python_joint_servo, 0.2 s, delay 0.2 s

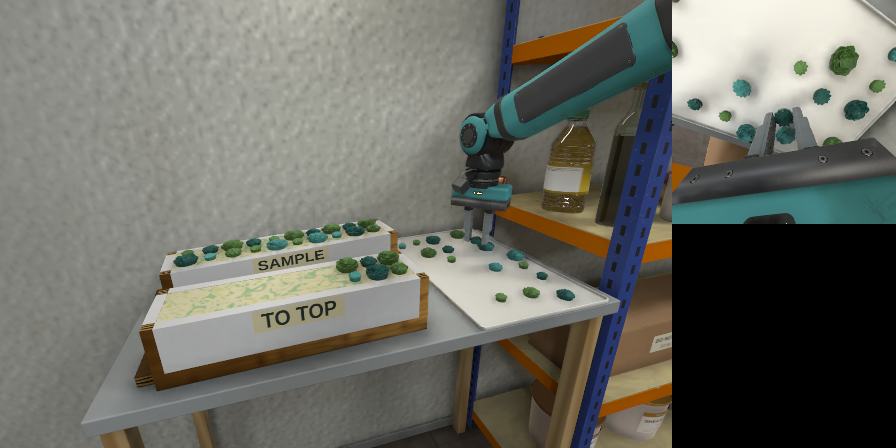R joints -5 15 100 0 65 55, 780 59 51, 0 0 -100, 77 64 0, 25. Camera 184 507 334, 92 -20 -33, -23 -97 -5
arm.servo_j([-0.081, 0.269, 1.737, 0.004, 1.129, 0.960])
arm.gripper.move(0.025)

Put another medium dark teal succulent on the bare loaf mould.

arm.servo_j([-0.192, 0.223, 1.733, 0.002, 1.181, 1.160])
arm.gripper.move(0.024)
